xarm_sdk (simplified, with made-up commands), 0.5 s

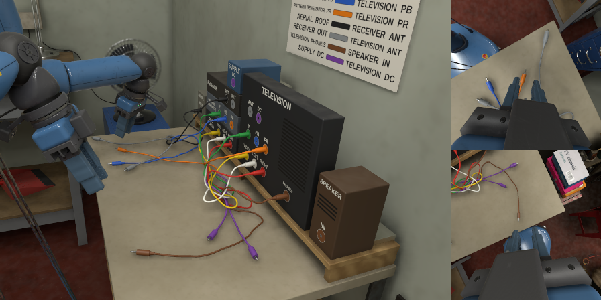R 257 -139 979, 41 -11 -91, -26 -96 0, 27. L 374 374 852, -27 22 -94, 64 77 0, 27. Base. Camera 236 -730 1308, 36 83 -43, 92 -38 5
right.set_servo_cartesian([257.1, -139.1, 979.5, -179.8, -25.0, -15.4])
right.set_gripper_position(241)
left.set_servo_cartesian([374.3, 373.8, 851.8, 180.0, -20.3, 139.9])
left.set_gripper_position(247)
base.move(0.0, 0.0, 0.0)

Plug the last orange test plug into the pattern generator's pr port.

right.set_servo_cartesian([257.0, -139.0, 979.8, -179.8, -25.0, -15.4])
left.set_servo_cartesian([371.8, 369.0, 809.2, 179.9, -32.7, 135.1])
left.set_gripper_position(252)
base.move(-0.1, 0.0, 0.0)
